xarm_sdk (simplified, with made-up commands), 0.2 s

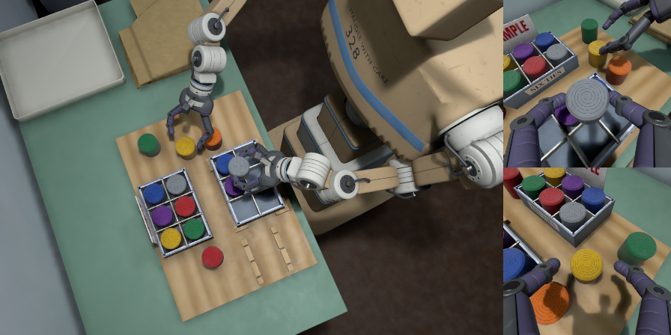R 505 -141 108, 57 42 -71, 59 -81 0, 70, tips 0 -44 146, 0 43 146. L 414 10 148, 55 -51 -66, -68 -73 0, 50, tips 0 34 146, 0 -33 146. Base. Camera 510 270 1315, -10 -20 -97, -89 45 0
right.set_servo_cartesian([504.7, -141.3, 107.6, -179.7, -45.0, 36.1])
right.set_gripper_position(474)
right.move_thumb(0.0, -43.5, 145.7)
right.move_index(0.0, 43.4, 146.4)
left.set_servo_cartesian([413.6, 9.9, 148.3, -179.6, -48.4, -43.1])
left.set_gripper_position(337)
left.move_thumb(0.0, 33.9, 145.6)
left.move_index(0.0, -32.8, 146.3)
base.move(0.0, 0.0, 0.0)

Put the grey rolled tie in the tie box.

right.set_servo_cartesian([504.6, -141.5, 108.0, -179.8, -45.0, 36.1])
right.set_gripper_position(475)
right.move_thumb(0.0, -43.8, 145.8)
right.move_index(0.0, 43.7, 146.5)
left.set_servo_cartesian([380.2, -14.0, 147.7, -179.6, -48.3, -47.8])
left.set_gripper_position(239)
left.move_thumb(0.0, 21.0, 143.3)
left.move_index(0.0, -11.9, 141.3)
base.move(0.0, -0.2, 0.0)
